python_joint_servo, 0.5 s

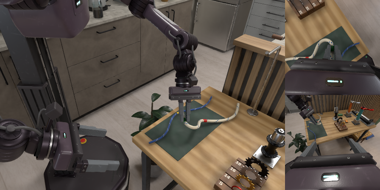R joints 1 114 -96 118 64 19 -113, 286 -444 224, 83 33 -46, 42 -90 13, 110. L joints 60 -3 -83 50 -50 -7 -133, 518 -183 85, 6 -53 -85, -99 -11 1, 11. Torso joints 819. Camera 391 -772 643, -4 79 -61, 100 5 0
right.servo_j([0.015, 1.997, -1.667, 2.059, 1.111, 0.340, -1.974])
right.gripper.move(0.110)
left.servo_j([1.052, -0.050, -1.447, 0.881, -0.875, -0.117, -2.328])
left.gripper.move(0.011)
torso.move(0.819)

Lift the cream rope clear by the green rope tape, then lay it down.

right.servo_j([0.015, 1.996, -1.667, 2.059, 1.110, 0.339, -1.975])
left.servo_j([0.967, -0.177, -1.534, 0.659, -0.748, -0.053, -2.416])
left.gripper.move(0.000)
